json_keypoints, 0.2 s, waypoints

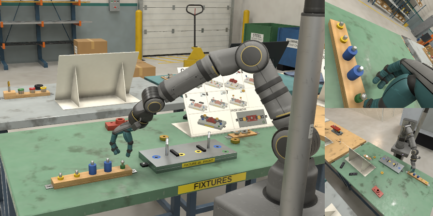R 488 298 75, 0 0 -100, 91 41 0, 30, tips 13 18 105, 20 60 105, 5 61 105. Base. Camera -580 907 578, 78 -56 -28, -58 -82 2
{"arm": {"points": [488.1, 298.7, 195.4, 465.2, 288.0, 75.5, 510.8, 308.5, 75.3], "thumb": [12.7, 17.8, 104.7], "index": [19.8, 60.3, 105.1], "middle": [5.2, 60.5, 104.9]}, "base": [0.0, 0.0, 0.000]}

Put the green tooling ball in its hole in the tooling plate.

{"arm": {"points": [486.7, 298.8, 177.1, 463.7, 288.0, 57.2, 509.4, 308.6, 57.0], "thumb": [12.8, 18.0, 104.0], "index": [19.8, 60.5, 105.1], "middle": [5.2, 60.7, 104.9]}}
